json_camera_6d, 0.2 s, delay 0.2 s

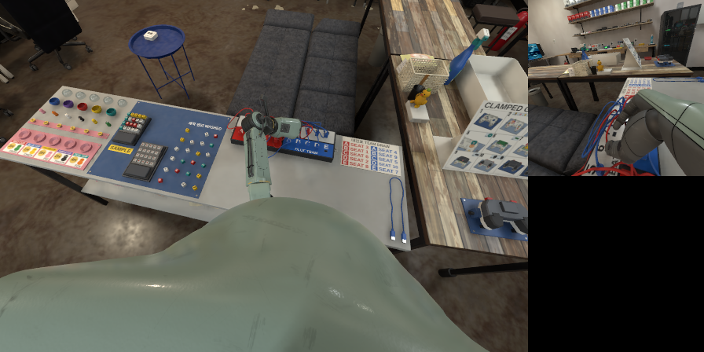R 121 -233 960, 15 -23 96, 97 20 -10, 13, tips 19 35 149, 20 80 150, 8 53 90, -13 48 80. Base. Camera 847, 0 -47 -88
{"arm": {"position": [0.121, -0.233, 0.960], "rotation": [0.168, -0.953, -0.252, 0.974, 0.199, -0.104], "gripper": 0.013, "thumb": [0.019, 0.035, 0.149], "index": [0.020, 0.080, 0.150], "middle": [0.008, 0.053, 0.090], "ring": [-0.013, 0.048, 0.080]}, "base": [0.000, 0.000, 0.000]}

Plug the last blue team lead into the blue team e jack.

{"arm": {"position": [0.135, -0.210, 0.876], "rotation": [0.176, -0.963, -0.202, 0.975, 0.200, -0.101], "gripper": 0.011, "thumb": [0.019, 0.035, 0.149], "index": [0.020, 0.078, 0.150], "middle": [0.008, 0.053, 0.090], "ring": [-0.013, 0.048, 0.080]}, "base": [0.000, 0.000, 0.000]}
